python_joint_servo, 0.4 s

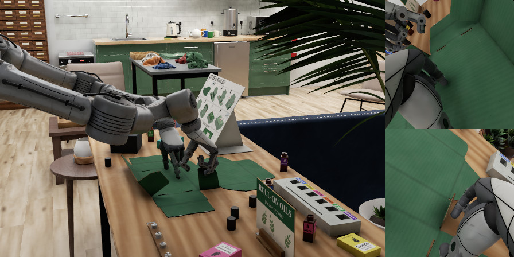R joints 63 36 -70 87 53 -75 68, 709 -112 63, -28 1 -96, 96 -4 -28, 28, tips 15 20 122, 16 82 124, 6 47 80, -11 44 71. L joints 55 35 -62 87 80 -52 -27, 662 48 17, 2 0 -100, -20 98 -1, 59, tips 10 1 134, 13 -100 135, 7 -47 78, -11 -44 70. Torso joints 721. Base. Camera 330 -1430 571, 26 93 -26, 96 -27 -1
right.servo_j([1.102, 0.627, -1.221, 1.520, 0.918, -1.310, 1.188])
right.gripper.move(0.028)
right.move_thumb(0.015, 0.020, 0.122)
right.move_index(0.016, 0.082, 0.124)
right.move_middle(0.006, 0.047, 0.080)
right.move_ring(-0.011, 0.044, 0.071)
left.servo_j([0.953, 0.617, -1.084, 1.522, 1.388, -0.907, -0.470])
left.gripper.move(0.059)
left.move_thumb(0.010, 0.001, 0.134)
left.move_index(0.013, -0.100, 0.135)
left.move_middle(0.007, -0.047, 0.078)
left.move_ring(-0.011, -0.044, 0.070)
torso.move(0.721)
base.move(0.000, 0.000, 0.000)

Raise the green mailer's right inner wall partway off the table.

right.servo_j([1.013, 0.764, -1.179, 1.670, 0.847, -1.408, 1.453])
right.move_index(0.016, 0.081, 0.123)
right.move_middle(0.007, 0.047, 0.080)
right.move_ring(-0.011, 0.043, 0.071)
left.servo_j([0.937, 0.600, -1.094, 1.485, 1.405, -0.901, -0.509])
left.gripper.move(0.056)
left.move_thumb(0.010, -0.002, 0.134)
left.move_index(0.016, -0.099, 0.136)
left.move_ring(-0.011, -0.044, 0.069)
